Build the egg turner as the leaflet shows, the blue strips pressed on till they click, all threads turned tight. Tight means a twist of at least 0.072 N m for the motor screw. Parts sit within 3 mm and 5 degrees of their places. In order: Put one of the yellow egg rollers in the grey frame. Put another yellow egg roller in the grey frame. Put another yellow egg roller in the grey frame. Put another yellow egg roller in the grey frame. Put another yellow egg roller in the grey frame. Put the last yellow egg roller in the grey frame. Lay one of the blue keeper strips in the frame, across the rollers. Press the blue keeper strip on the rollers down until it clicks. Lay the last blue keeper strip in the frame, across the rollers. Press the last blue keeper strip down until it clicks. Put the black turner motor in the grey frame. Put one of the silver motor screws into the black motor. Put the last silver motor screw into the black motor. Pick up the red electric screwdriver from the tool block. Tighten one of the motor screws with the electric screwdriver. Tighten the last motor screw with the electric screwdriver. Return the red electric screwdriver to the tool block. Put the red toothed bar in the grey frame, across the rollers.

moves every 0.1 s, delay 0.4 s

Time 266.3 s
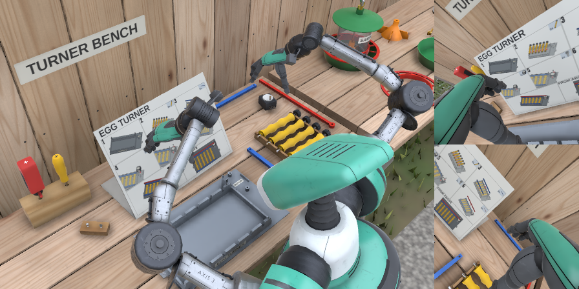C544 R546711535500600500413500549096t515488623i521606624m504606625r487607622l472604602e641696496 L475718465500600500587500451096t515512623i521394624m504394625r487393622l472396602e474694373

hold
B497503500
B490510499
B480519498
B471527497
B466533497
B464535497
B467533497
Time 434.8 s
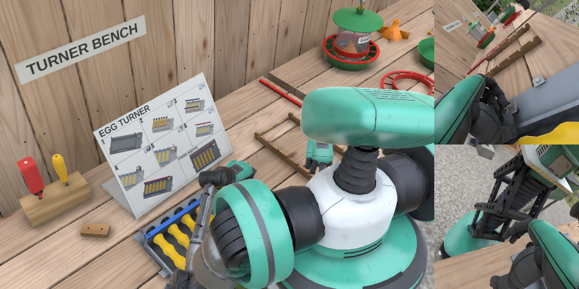C544 R583750476500600500492500400069t515505624i524589626m507588625r490541566l479539560e655701464 L529774482514596522438526426007t518469606i518438608m506457574r490460566l478461559e489741373

hold
L500501501500500499500
L500501501
hold
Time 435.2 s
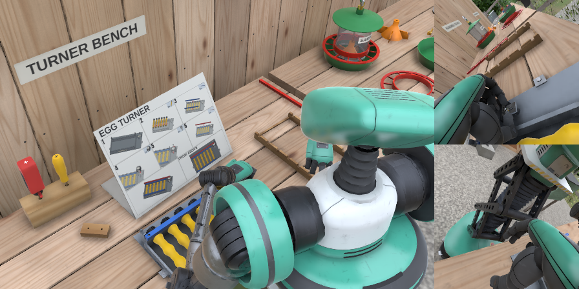C544 R583750476500600500492500400069t515505624i524589626m507588625r490541566l479539560e655701464 L530775483514596522438526426007t518469606i518438608m506457574r490460566l478461559e489741374

hold
Lt499499500
hold
hold
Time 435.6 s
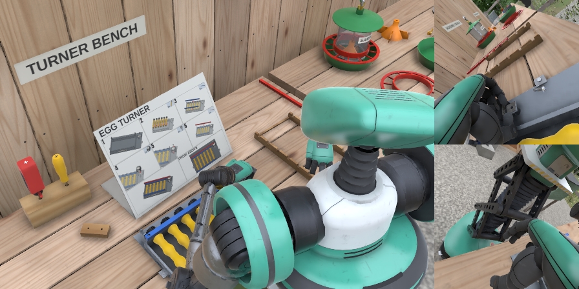C544 R583750476500600500492500400069t515505624i524589626m507588625r490541566l479539560e655701464 L530775483514596522438526426007t518469606i518438608m506457574r490460566l478461559e489741374

hold
hold
hold
hold
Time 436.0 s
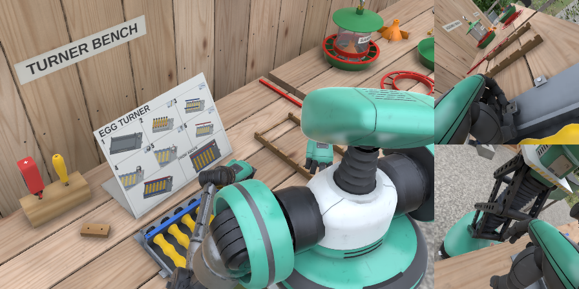C544 R583750476500600500492500400069t515505624i524589626m507588625r490541566l479539560e655701464 L530775483514596522438526426006t517469606i518438608m506457574r490460566l478461559e489741374

hold
hold
R487493511497509506500 L500498496t500502501i499498500
R474486521494518511500 L500494493t499508502i499493500
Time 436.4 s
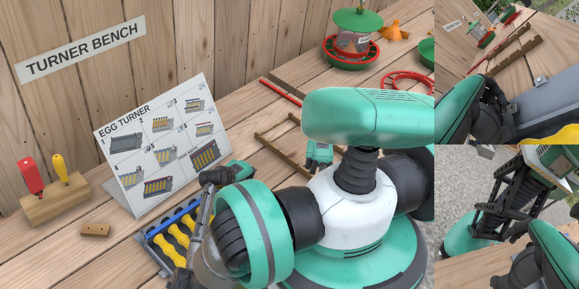C544 R583750476500600500492500400069t515505624i524589626m507588625r490541566l479539560e655701464 L530775483514596522438526426006t517469606i518438608m506457574r490460566l478461559e489741374

R469485525494522513500 L499485493
R469489525494522513500 L500477493500501500500t500505500
R469494524494522514500 L504476492500508501500t500501499e493496504
R469499524494522514500 L508481491499516503500e490494511
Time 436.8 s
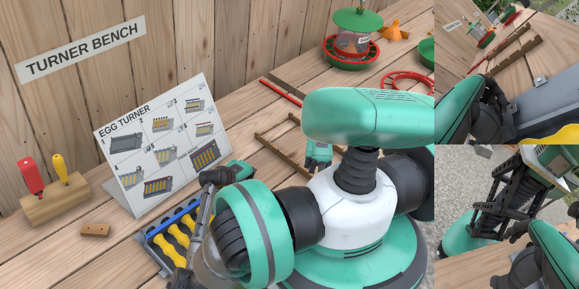C544 R581749477496600499487498401069t515505624i524589626m507588625r490541566l479539560e654702464 L530774483514596522438526426007t517469606i518437608m506457574r490460566l478461559e489741374

R469504524494522514500 L511490490499522503500t500500499e489493516
R469509524494522514500 L512498490498525503500
R469514524494522514500 L512501491498526504500
R469518523494522514500 L512502491498526504500
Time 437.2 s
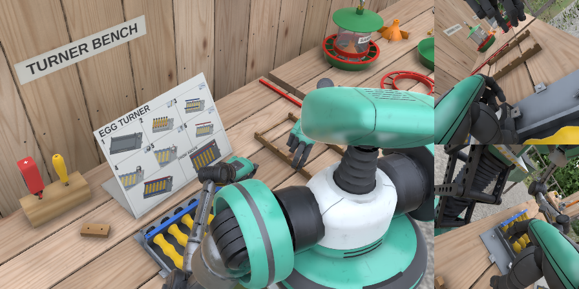C544 R567744488476597493458483411069t515505624i524589626m506588625r490541566l479539560e651704465 L530766479515597522434526429017t517476607i517431608m506457574r490460566l478461559e487740373

R469523522494523514500e488521491 L512502491498525503500
R469528522494523514500e484523489 L512502491498525503500
R469532522494522513500e478526487 L512502491499526504500
R471532520495520512500e475526486 L513502491499526504500
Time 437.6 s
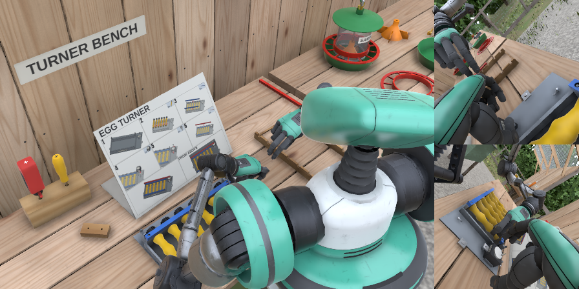C544 R551748500453588496435462434069t515505624i524589626m506588625r490541566l479539560e645713463 L536764474516598513410520460017t517476606i517431608m506457574r490460566l478461559e482736383

R482521512497513508500e483517490 L513502491498526503500
R493508504 L513502491498526503500
L513502490498525504500
L514503490498525504500
